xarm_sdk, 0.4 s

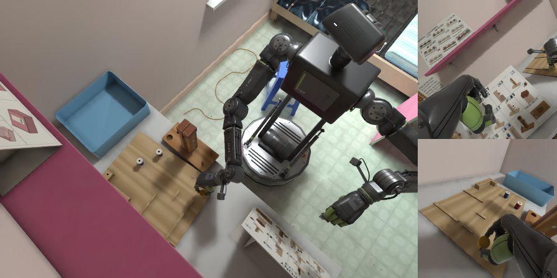R 668 -98 69, 33 13 -94, 36 -93 0, 13, tips 15 27 124, 15 66 125, 7 44 67, -10 40 60, -21 40 54. L 476 297 331, 42 -11 -90, -87 24 -44, 8, tips 18 -31 106, 18 -64 108, 6 -44 74, -9 -40 66, -21 -39 59. Base. Camera 806 50 1261, -27 -23 -93, -67 75 1
right.set_servo_cartesian([668.5, -98.4, 69.5, -179.7, -20.7, 21.2])
right.set_gripper_position(119)
right.move_thumb(15.2, 26.6, 124.3)
right.move_index(15.3, 66.1, 125.3)
right.move_middle(6.7, 43.9, 67.4)
right.move_ring(-9.7, 40.0, 60.0)
right.move_little(-21.2, 40.0, 54.2)
left.set_servo_cartesian([475.6, 296.8, 330.9, -154.1, 0.4, -105.2])
left.set_gripper_position(74)
left.move_thumb(17.7, -30.5, 106.0)
left.move_index(17.7, -64.0, 108.0)
left.move_middle(6.5, -43.8, 73.7)
left.move_ring(-9.5, -40.0, 65.8)
left.move_little(-21.4, -39.4, 59.1)
base.move(0.0, 0.0, 0.0)

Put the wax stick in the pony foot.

right.set_servo_cartesian([602.8, -95.4, 122.0, -178.4, -21.3, 28.4])
right.set_gripper_position(0)
right.move_thumb(16.2, 40.4, 120.7)
right.move_index(17.1, 52.5, 121.5)
right.move_middle(6.7, 43.9, 64.2)
right.move_ring(-9.7, 41.1, 57.3)
right.move_little(-21.4, 41.3, 51.4)
left.set_servo_cartesian([475.2, 296.6, 331.1, -154.1, 0.4, -105.2])
left.set_gripper_position(78)
left.move_index(17.7, -63.9, 107.9)
left.move_middle(6.5, -44.1, 73.4)
left.move_little(-21.3, -39.5, 59.1)
base.move(0.0, -0.1, 0.0)
